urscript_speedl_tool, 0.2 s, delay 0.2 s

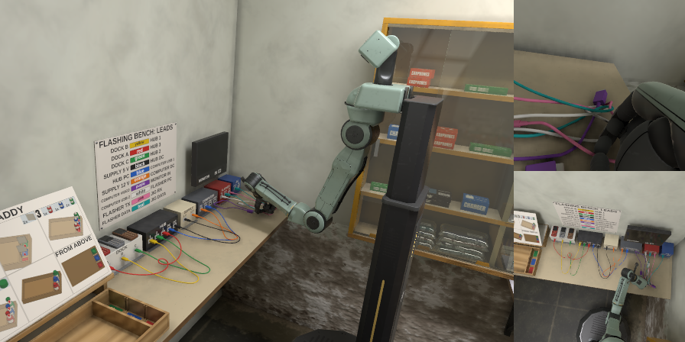R 88 807 1771, -15 96 24, 84 0 54, 0, tips 22 46 128, 25 63 131, 8 54 76, -13 51 68. Base. Camera 817, 2 31 95, 100 -7 0

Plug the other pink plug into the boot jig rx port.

speedl(in_tool([-0.057, -0.003, -0.163, 0.27, 0.29, -0.62]), a=5)
rq_move(255)
set_thumb([0.000, 0.000, 0.000])
set_index([0.000, 0.000, 0.000])
set_middle([0.000, 0.000, 0.000])
set_ring([0.000, 0.000, 0.000])
set_base([0.000, 0.000, 0.00])
